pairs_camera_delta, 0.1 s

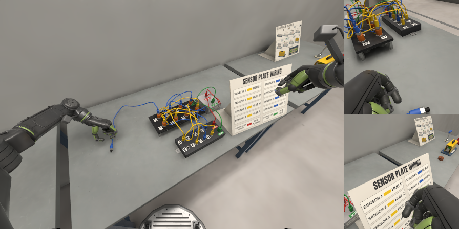R 357 -86 449, -36 37 85, 64 -57 52, 13, tips 18 27 106, 18 67 108, 6 43 75, -10 40 66, -21 39 59. L -320 129 656, 14 92 36, -95 23 -22, 14, tips 17 -26 107, 18 -67 108, 6 -43 74, -10 -40 66, -22 -39 60. Base. Head 0 48. Camera 617, 0 -67 -75

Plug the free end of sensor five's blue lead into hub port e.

R: grip=+1 thumb thumb_x=+0 thumb_y=+0 thumb_z=+0 index index_x=+0 index_y=+0 index_z=+0 middle middle_x=+0 middle_y=+0 middle_z=+0 ring ring_x=+0 ring_y=+0 ring_z=+0 little little_x=-1 little_y=+0 little_z=-1 | L: position x=+8 y=+25 z=+7 rotation rx=-0.1 ry=+2.7 rz=+3.0 thumb thumb_x=+0 thumb_y=+0 thumb_z=+0 index index_x=+0 index_y=+0 index_z=+0 middle middle_x=+0 middle_y=+0 middle_z=+0 ring ring_x=+0 ring_y=+0 ring_z=+0 little little_x=+0 little_y=+0 little_z=+0 | base forward=+0 left=+0 turn_left=+0.0 | head pan=-0.1 tilt=-0.1
